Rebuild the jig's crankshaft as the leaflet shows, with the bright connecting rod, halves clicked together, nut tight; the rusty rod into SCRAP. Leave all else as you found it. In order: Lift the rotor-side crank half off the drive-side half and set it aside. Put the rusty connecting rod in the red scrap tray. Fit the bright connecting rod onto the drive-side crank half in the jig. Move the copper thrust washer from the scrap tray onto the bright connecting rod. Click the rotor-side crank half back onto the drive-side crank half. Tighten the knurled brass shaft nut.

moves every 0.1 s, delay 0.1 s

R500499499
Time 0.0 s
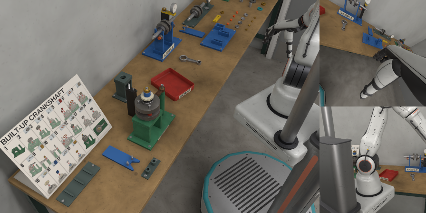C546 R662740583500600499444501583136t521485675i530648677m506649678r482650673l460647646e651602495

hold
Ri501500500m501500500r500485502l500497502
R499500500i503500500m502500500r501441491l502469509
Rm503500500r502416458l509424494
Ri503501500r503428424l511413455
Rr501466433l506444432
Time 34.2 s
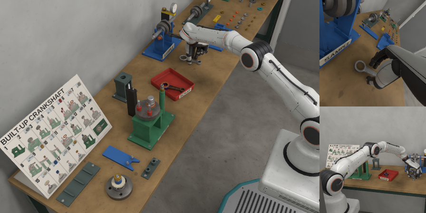C546 R552772600499600500546500589040t521536676i533598678m509597678r486557594l469556585e598679484

Ri500496500m500496500
Rt500502500i500496500m500496500
Rt500502500i500495500m500496500
Rt500503500i500495500m500496500
Ri500495500m500496500
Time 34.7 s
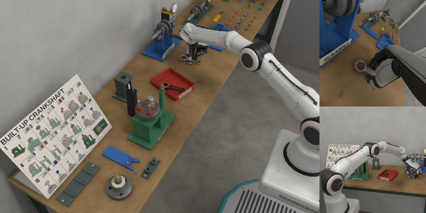C546 R552772600499600500546500589031t521539676i534593678m509591678r486557594l470556585e598679484

Rt500503501i500495500m500496501
Rt500503501i500494500m500496501
Rt500504500i500494500m500495500
Rt500506500i500494500m500494500
R501501498t500506500i500499500m500494500
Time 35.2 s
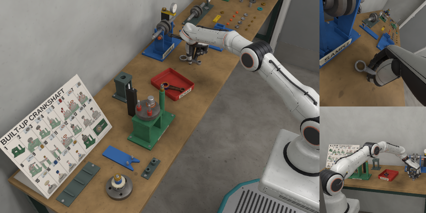C546 R552772600499600500546500589021t522543677i534585678m509585678r486557594l470556585e598679484

Rt500501500i500498500m500499500
Rt501513496i499493498m500494497r500500498l501500498
Rt502525491i498486495m499489494r500500496l501500496
Rt503535486i497482493m499484491r500500496
Rt503533487r500500496l501501496
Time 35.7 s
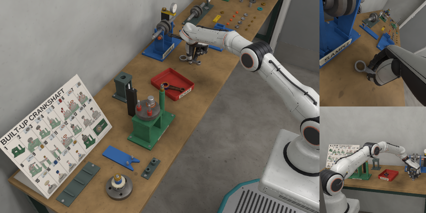C546 R552772600499600500546500589014t522546677i534582678m509581678r486557592l470556583e598679484

Rt504534487i496482493m499483492r500500496l501501496
Rr500500496
R501500497r500501496l500501497
R501495497r500501496l500501497
R501488497
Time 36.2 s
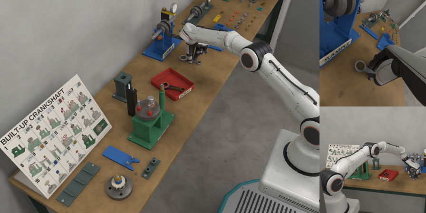C546 R552772600499600500546500589013t521547676i534582678m509581678r486557586l470557578e598679484

R500480497500499500500r499501496l500501497
R499474494500498500500
R496468485500495500500
R491464475500492500500r500502498l500501498
R486466464500488500500
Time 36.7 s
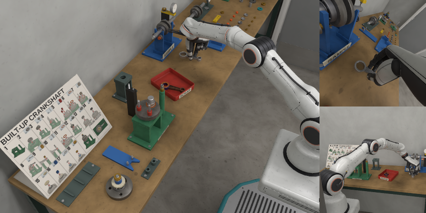C546 R551762598500600500543500590013t521547676i534582678m509581678r486558581l469558574e599670481

R483474457500485500500
R482478455500484500500r499502499
R482478455500484500500
R482477455500484500500
R481477455499484500500
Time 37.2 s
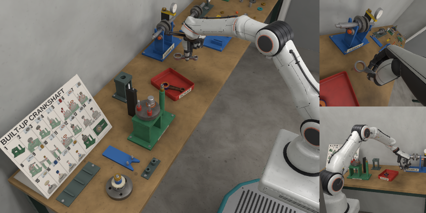C546 R542748576500600501517499599013t521547676i534582678m509581678r486561579l469559572e603646466

R481477455499484500500
R482477456499484501500
R482477455499484501500
R481477455499484500500
R481478456499484500500
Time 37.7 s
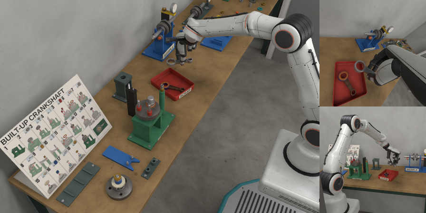C546 R531736553499600501487499599013t521547676i534582678m509581678r485561579l469559572e609631450

R481478456499484501500
R481477455498484501500
R481477455498484500500
R480477455499484500500
R480477455499484501500
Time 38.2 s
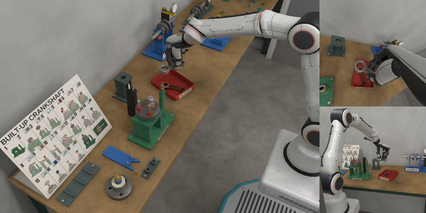C546 R521724529500600501458499591013t521547676i534582678m509581678r485561579l469559572e616624438

R480477455499484501500
R481478456499484500500
R481478455499483500500
R481478456499483501500
R481483457498484501500
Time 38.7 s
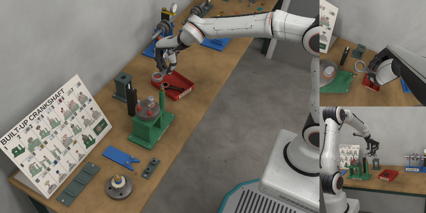C546 R510713506500600501433499574013t521547676i534582678m509581678r485561579l469559572e621620429

R482491460498486500500
R485506468499489500500
R490519478499492501500
R495524488
R498520495499498501500
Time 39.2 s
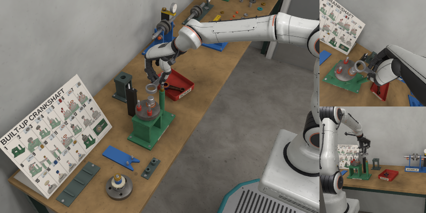C546 R502712488499600500417499556013t521547676i534582678m509581678r485561579l469559572e622619426

R499511498
hold
hold
hold
hold
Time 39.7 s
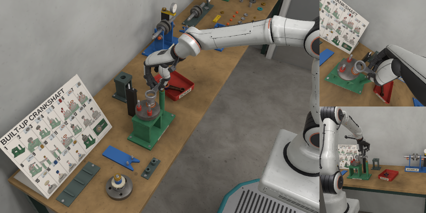C546 R501718487499600500416499555013t521547676i534582678m509581678r485561579l469559572e620619427

hold
R500500499
hold
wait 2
R500502499499499500500
R500506499498498501500
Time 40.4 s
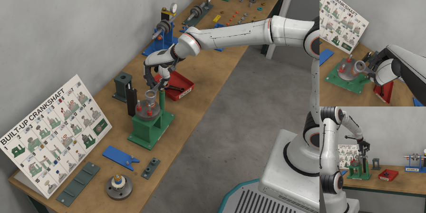C546 R501718487499600499416499555013t521547676i534582678m509581678r485561579l469559572e620620427

R500511499
R501513499500499500500
R500512499
R500510498
R501508498
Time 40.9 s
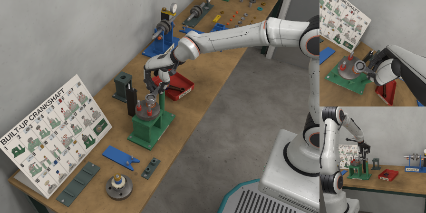C546 R501725487498600498415500553013t521547676i534582678m509581678r485561579l469559572e618620429

R501507498
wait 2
R500499498
hold
Rt505534487
hold
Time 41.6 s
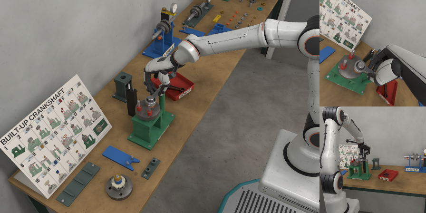C546 R501727487498600498415500553013t521547676i534582678m509581678r485561579l469559572e617621429

R501500499
R501503499
R500505498
R500506498
R500504498
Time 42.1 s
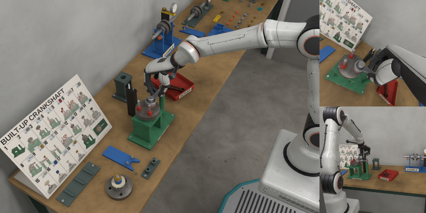C546 R501729487498600498415500553013t522547676i534582678m509581678r485561579l469559572e617621429

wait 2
R501501499t503526491i497486495m499488494
Rt501509498i499495499m500496499
Rt500499500i500501500m500501500
Rt500499500i500501500m500501500
Rt500499500i500502500m500502500
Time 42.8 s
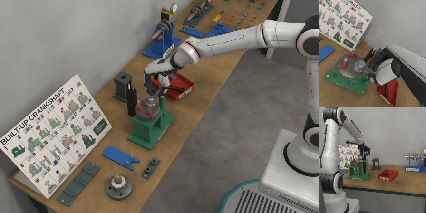C546 R501730487498600498415500553016t522545677i534583679m509582678r485561579l469559572e616621430

Rt500498500i500502500m500502500
Rt500495500i500507500m500507500r500499502l500499502
Rt500489499i500511499m500513499
Rt500490500i500512500m500514500r500497509l501497507
Rt499495500i500508500r500498506l501498504
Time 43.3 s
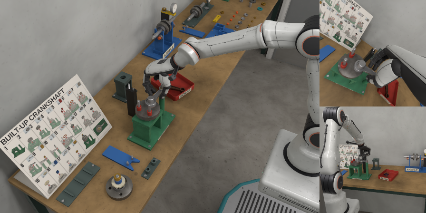C546 R501730487498600498415500553033t522537676i534592678m509592678r486560581l468558574e616621430

Rl501498508
Rr500498505l501499506
R500498498l501499506
R500493498r500499504
R500486498r500500503
